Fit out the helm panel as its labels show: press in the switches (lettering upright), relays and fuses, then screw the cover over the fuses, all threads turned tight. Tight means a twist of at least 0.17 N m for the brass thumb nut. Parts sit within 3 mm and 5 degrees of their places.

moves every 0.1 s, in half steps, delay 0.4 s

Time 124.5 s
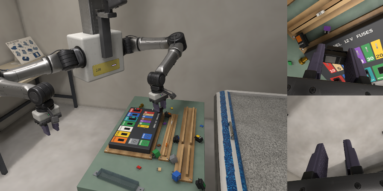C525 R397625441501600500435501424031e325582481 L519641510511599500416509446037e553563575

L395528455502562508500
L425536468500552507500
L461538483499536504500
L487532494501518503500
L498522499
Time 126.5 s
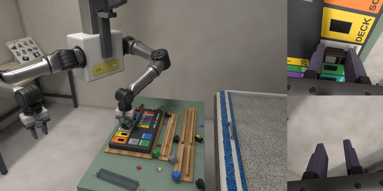C525 R389625437500600500429500430031e323583484 L476656492500600500403500526037e526581549

L499530504
L499526504
L499518502
L500508500
L500500500
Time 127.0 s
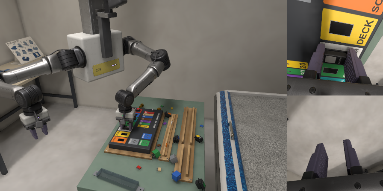C525 R390625437500600500429500430031e323583484 L476658492500600501403499526037e526581549

L500496500
hold
hold
L500494500500500500511
hold
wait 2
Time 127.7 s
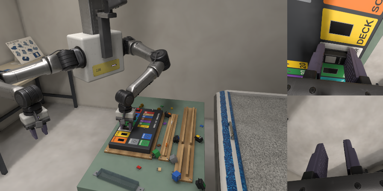C525 R389625437500600500429500430031e323584484 L476658492500600501403499526037e526582549

hold
L500500500
R505502503499500502503 L500500500
R526502515501496503500 L500488500
R552504530501490503500 L503472502
R581506548502488504500 L513456513
R601508561502488504500 L525448531
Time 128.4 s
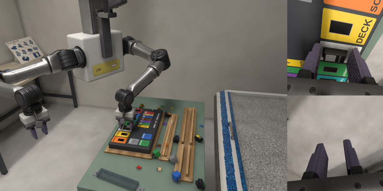C525 R389625437500600500429500430031e323583484 L476657491500600501403499526048e526581549

R609510567502490504500 L548450561
R609510567502490504500e586452437 L569458588
R611510568502490501500e598448438 L577466600
R609508567502490501500e611450443 L579472602
R607510567502492504500e625458447 L579476602
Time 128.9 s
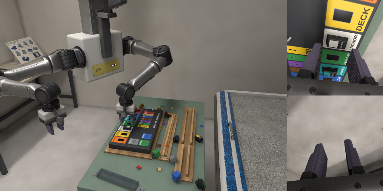C525 R406627447497600501435498424034e331578475 L478648495500600500403500526048e530575552

R608510566502492504500e634466455 L577478603
R609510567503490502500e634474465 L579480604
R609512567503490502500e641480477 L581482605
R607512567503492502500e640486489 L579484604e547482631
R607512567502492501500e641492499 L579484604e535486637
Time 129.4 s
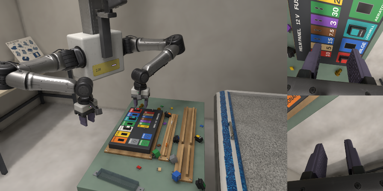C525 R436629466493600502442497418034e360565459 L498639521500600500403500526048e553564575

R608512566502492501500e640500510 L579486604e527494646
R609514567503492502500e636506520 L579486604e513502652
R607514567503490502500e630510530 L579486602e501508653
R607514567502490501500 L579486604e487516655
R608514566502492501500 L579486604
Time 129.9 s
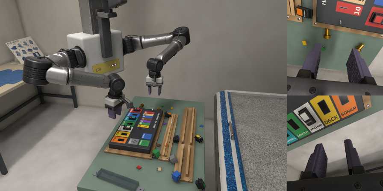C525 R466633484490599503449497414034e399560454 L520633549500600500403500526048e567559610

R607518567502492504500 L579488604
R607518567502490504500 L579490604
R605520566502490501500 L579488602
R606522565502490501500 L579488602
R603524565503490502500 L576490598
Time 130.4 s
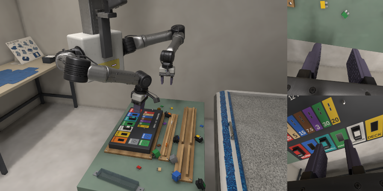C525 R496637503487599504457498410034e435563463 L541629578500600500403499526048e565563654

R603530565503490502500 L563492581
R597536561503488502500 L546494557
R570540547503490502500 L526498530
R539540529502492501500 L509500508
R515532510
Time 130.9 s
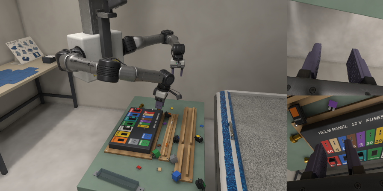C525 R525642522483598506466499406034e463573484 L562626607499600500403499526048e549576687

R501522498498498499500
R498512496
R498506499
hold
hold
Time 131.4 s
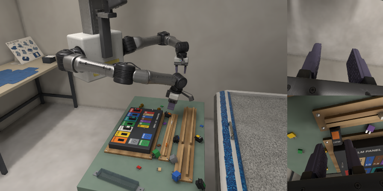C525 R541652534480598507473501404034e477584504 L569625615500600501403499526048e544580693

hold
R494508501
R489516502501500503500
R486524503
R488530504
R491528503
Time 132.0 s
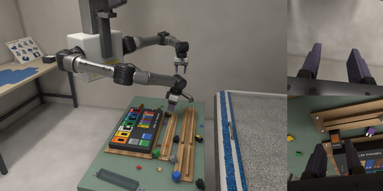C525 R541654534480598506474501404034e476585504 L569625615500600501403500526048e544580693

R494524501
R497516501
R497510501
hold
hold
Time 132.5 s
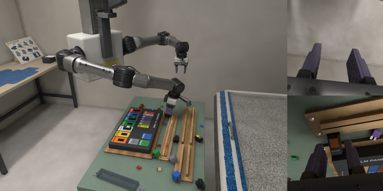C525 R538660535479598506474501404034e476589503 L569625615500600501403500526048e544580692

R500500500500500500466
hold
hold
hold
hold
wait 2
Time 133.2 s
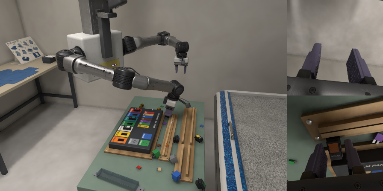C525 R537663535479598506474501404034e475590503 L569625615500600501403500526048e544580692

hold
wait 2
R500488500
R498472499
R492456490498500499500
R482446480498500496500
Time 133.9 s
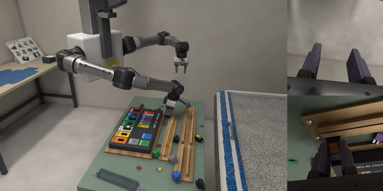C525 R537663535479598506474501404020e475590503 L569625615500600501403500526048e544580692

R457446456498500492500e461442430
R433452435498500489500
R420460422498500489500
R417470420497500491500
R417478422497500491500
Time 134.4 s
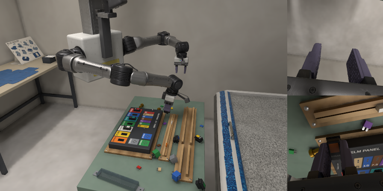C525 R534653532482598505474500404020e473583498 L569625615500600501403500526048e544580693

R416482421497500491500
R415486418497500491500
R415488418497500491500e395478441
R417492420498500492500e394484450
R417496420497500491500e391488458
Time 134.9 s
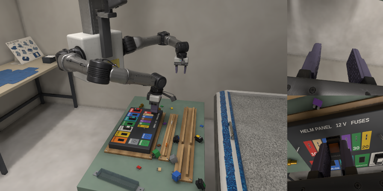C525 R513644511493600502474500403020e452570473 L569625615500600501403500526048e544579693

R415502418497500491500e382494464
R415506418497500491500e384502472
R417514420497500491500e384510479
R424524427496500488500e388516487
R445536449497500491500
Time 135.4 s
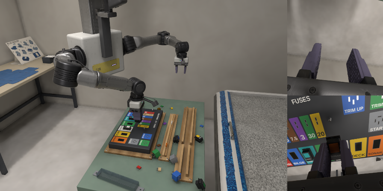C525 R489641488503600499474500404020e423565457 L569625615500600501403500526048e544579693

R469540471497500493500
R489534488
R499522497
R501510498
R500504500
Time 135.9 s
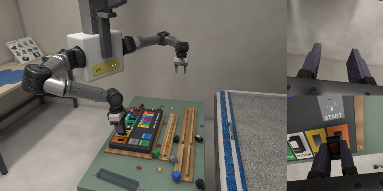C525 R470648470512599497474500404020e393568452 L568626615500600501403499526048e544579693

hold
hold
hold
R500504500
R502510501499500497500
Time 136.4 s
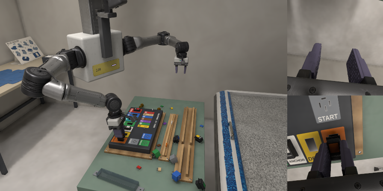C525 R469652469513599496474500404020e392571452 L569625615500600501403500526048e544579692

R502512501
R500514500
R500514500
R500514500
R500516500
R500516500
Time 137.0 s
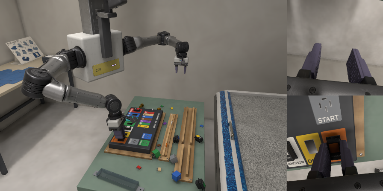C525 R470654469514599496474500403020e392572452 L569625615500600501403500526048e544579692

R499520502
R496528502
hold
R496526502501500503500
R497516501
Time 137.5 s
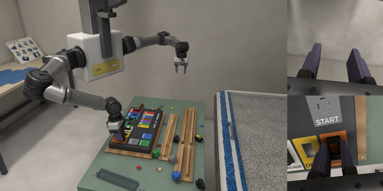C525 R470657469515599496474500403020e393574452 L569625614500600501403500526048e544579692

R499508502e507498500
R500500500e507490500
R500496500
R500494500
hold
hold
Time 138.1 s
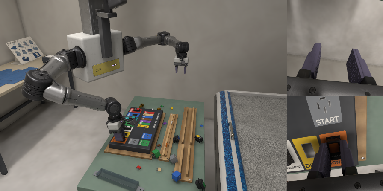C525 R470657469515599496474500403020e392574452 L569626615500600501403500526048e544579693

R500494500501500503511
hold
hold
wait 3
R500496500 L500502486498496499486
R500482500 L500504457497486498500
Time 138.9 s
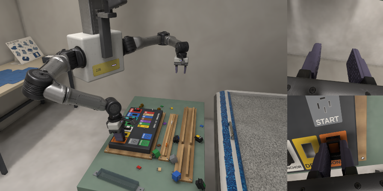C525 R470657469515599496474500403020e393574452 L569625615500600501403500526048e544580692

R499460497 L499506422495478497500
R499440497 L498510392493476496500e560450415
R500430500 L498512375492478497500e566442392
R500432500 L500510372491478496500e558448382
R500452500 L497514372492478497500
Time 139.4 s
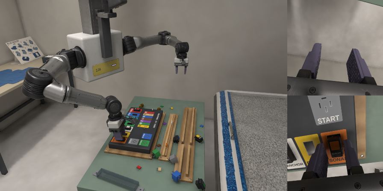C525 R470655469514599496474500403031e392572452 L569626610501600500402501521048e547578689

R500478500 L497514372492480497500
L498514371492480497500
L498514371492480497500
L498516371492482497500e511490372
L498516371492482497500
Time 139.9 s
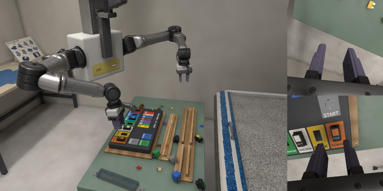C525 R470638469514599496474500403031e388565453 L568629578504600494400504499034e564564660

L500516372492480497500
L500518372491480499500
L500520372491480499500
L499522374491482499500
L500524372491482499500
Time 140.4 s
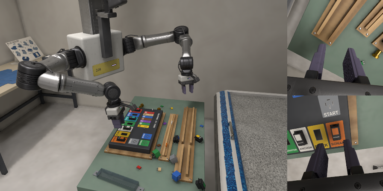C525 R470638469514599496474500403031e388564453 L568633542508599489402506481034e569562625

L503526374491480499500
L502530376489478498500
L504536377489478498500
L506540395491480499500
L508542428491482499500
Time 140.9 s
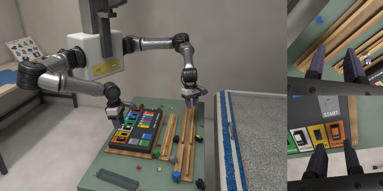C525 R470638469514599496474500403031e388564453 L567640507511598484407504463034e562569592

L509538462493488500500
L509528487
L508516496
R500500500 L504506498
hold
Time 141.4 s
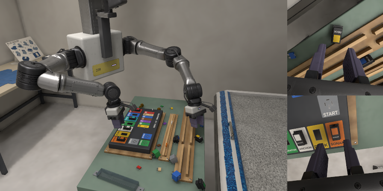C525 R469638469514599496474500403031e388564453 L568650478515597479416501445034e545583565

hold
hold
hold
hold
L502510497
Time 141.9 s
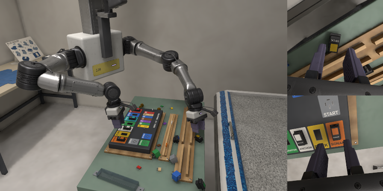C525 R470638469514599496474500403031e388564453 L569654476515596477417500444034e542587562

L504520493500498500500
L504528491
L505530489
L506530492
L504522493
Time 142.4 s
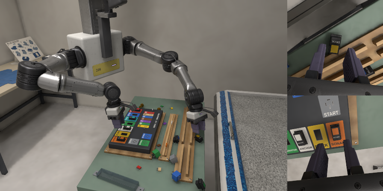C525 R470638469514599496474500403031e388564453 L569655475515596478417500443034e542588562

L502516497
L502510497
L501506498
hold
hold
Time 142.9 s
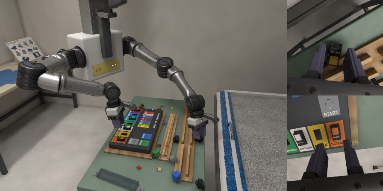C525 R470638469514599496474500403031e388564453 L571662473515596478418500443034e534595556

L502500501500500500466
L500500500
hold
hold
hold
hold
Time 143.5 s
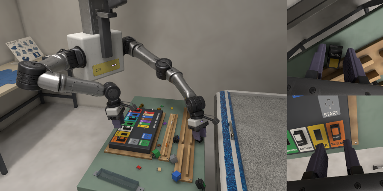C525 R470638469514599496474500403031e388564453 L571664473515596478418500443034e532597555

hold
hold
R481500482502512504500 L500486500
R456500461506526506500 L498470499500502500500
R435500439507534507500 L493458500503514499500
R417500422506538509500e424504512 L477454502507528500500
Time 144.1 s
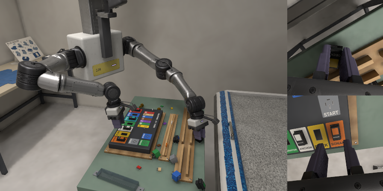C525 R470638469514599496474500403031e388564453 L571664473515596478418500443020e532597555

R410500415505540511500e425506514 L451452505513548499500
R413500417505540511500e434506516 L423456506516564498500
R430500436503534509500 L407462509514570500500e519454511
R454500457502526508500 L396470511513570502500
R479500478501516506500 L388474511513570502500
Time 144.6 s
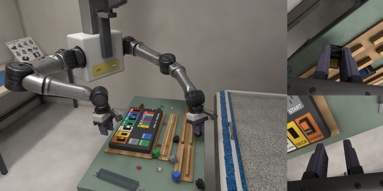C525 R454638454507600498448502414031e375566454 L567654473513597479410502457020e537590558

L382478510512572503500
L379482507508572506500
L378486509507572507500
L377488511506572506500
L378490509504572508500
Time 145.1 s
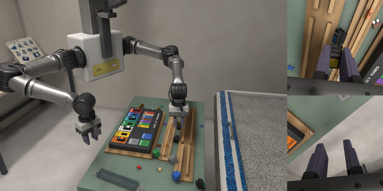C525 R440638441500600500429500430031e364567457 L540645476502599487403505522020e542579561

L382496510503572509500
L382500510500572510500
L387504510498570513500
L392510509497570515500
L402518509495570514500
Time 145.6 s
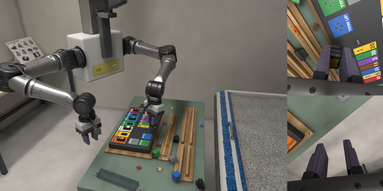C525 R440638441500600500429500430031e364567457 L506641478489599496439497579020e537577557

L415526508494566513500
L443530505494552513500
L472532503496536509500
L489528502497520505500
L497520501
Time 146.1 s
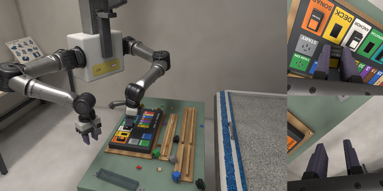C525 R440638441500600500429500430031e364567457 L477644481477597504503496600020e527583550

L502512501
L503504499
hold
hold
L500500500
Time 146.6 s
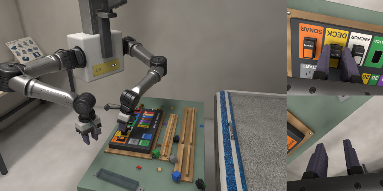C525 R440638441500600500429500430031e364567457 L471651481473596507526500596020e523590548

hold
L500502500
L500506500
L497510501
L497512501
L500514500
L500514500
L500514500
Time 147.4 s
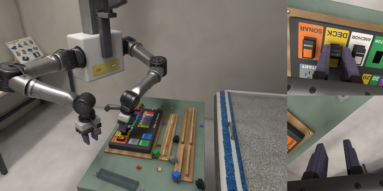C525 R440638441500600500429500430031e364567457 L471652481473596507526500597020e523591548

L500516500
L500518500
L501520503
L499528504
L499530504
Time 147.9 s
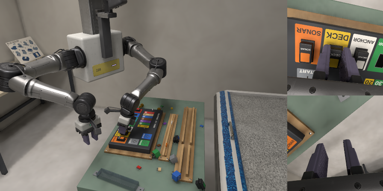C525 R440638441500600500429500430031e364567457 L471656481473596507526500597020e522593548

L499526504
L501518503
L500508500
L500502500
L500496500500500500500
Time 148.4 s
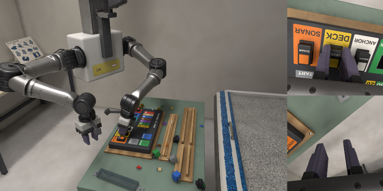C525 R440638441500600500429500430031e364567457 L471657481473596507526500597020e522594548

hold
hold
L500496500500500500511
hold
hold
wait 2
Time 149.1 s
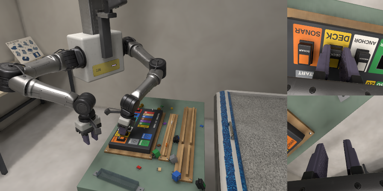C525 R440638441500600500429500430031e364567457 L471657481474596507526500597020e522594548

hold
L500498500
L500490500
L500478500
L501460498
L500446500
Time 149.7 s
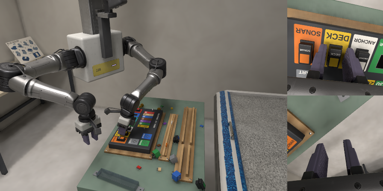C525 R440638441500600500429500430031e364567457 L471656481474596507526500597031e522593548

L500442500
L500450500
L500472500
L500490500
hold
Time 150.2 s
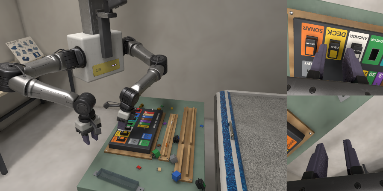C525 R440638441500600500429500430031e364567457 L471646481474596507526500597031e523588548

hold
L500502500 B501501500
B506504500
B516509500
B527516499
B538522499
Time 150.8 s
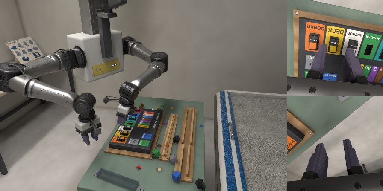C525 R440638441500600500429500430031e364567457 L471641481474596507526500597031e524585548

B546527499
B550530499
B553531499
B553531499
B550529499
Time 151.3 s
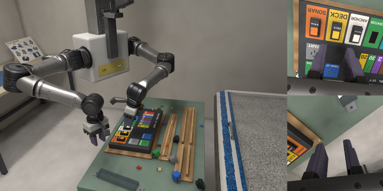C525 R452638438500600500429500430031e376567454 L482641478474596507526500596031e536585544

B544526499
B536521499
B526515500
B515509500
hold
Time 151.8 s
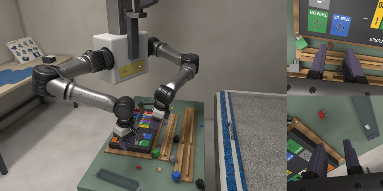C525 R484638429500600500428500430031e408567445 L515641469474596507527500596031e568585535

hold
hold
hold
hold
hold
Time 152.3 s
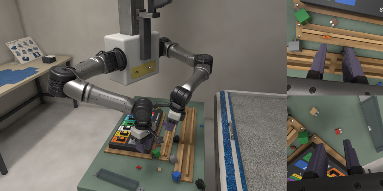C525 R498638425500600500428500430031e422567442 L529641465474596507527500596031e582585531

hold
R521500490497492493500
R549500478495482487500
R576500467493478486500
R593502459491476484500
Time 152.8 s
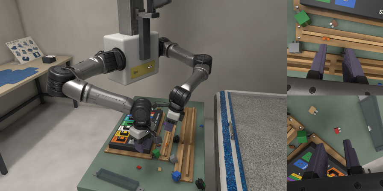C525 R497638425500600500428500430031e421567442 L528641465474596507527500596031e582585532

R601506455491476484500e582504483
R602510453491478484500e584506487
R602514456490480483500e583510491
R600520456488480485500
R597528457488478485500
